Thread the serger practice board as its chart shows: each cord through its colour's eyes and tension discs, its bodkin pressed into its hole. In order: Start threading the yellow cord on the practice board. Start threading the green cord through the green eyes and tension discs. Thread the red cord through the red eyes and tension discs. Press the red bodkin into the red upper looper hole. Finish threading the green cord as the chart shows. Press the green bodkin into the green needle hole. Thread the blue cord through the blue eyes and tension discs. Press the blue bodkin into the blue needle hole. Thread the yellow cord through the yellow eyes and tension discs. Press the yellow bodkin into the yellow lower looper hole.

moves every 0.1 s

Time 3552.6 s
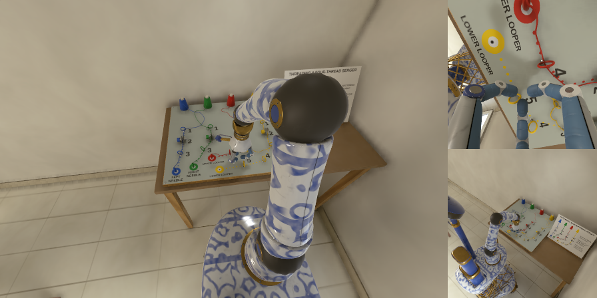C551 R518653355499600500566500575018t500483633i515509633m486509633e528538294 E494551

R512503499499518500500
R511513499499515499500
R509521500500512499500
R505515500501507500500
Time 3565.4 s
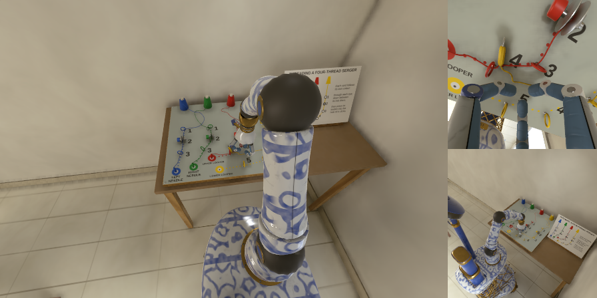C551 R524655367500600500600500507023t500481633i517510633m484510633e525543302 E494551

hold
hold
R487499509t500501500i499499500
R474500518t500503498i497498498m503498498
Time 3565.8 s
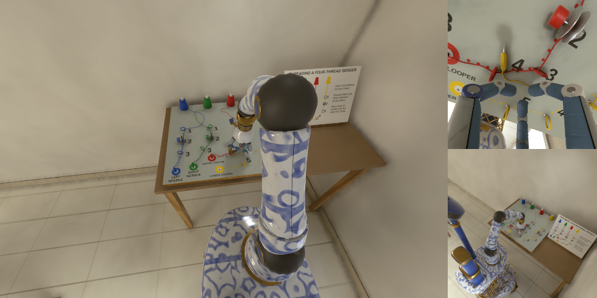C551 R520655369500600500600500507022t500481633i516509633m484510633e524543304 E494551

R473508519t500502500i498499500m502499500
R480516514t500502499i498499499m502498499
R489512507m501499499
R497504502t500500501i501500500m500500501
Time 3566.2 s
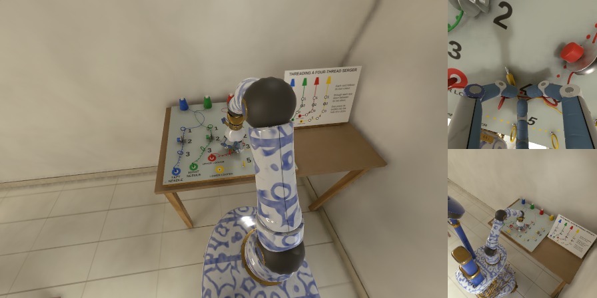C551 R513660374500600500600500507017t500483632i514508632m486508631e520548310 E494551

Rt500500501i501500501
hold
hold
hold
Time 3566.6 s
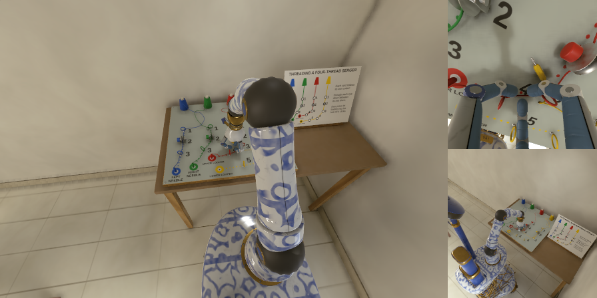C551 R513660374500600500600500507018t500483633i515508633m485508633e520548310 E494551

hold
R494500501
R488501502
R491506501
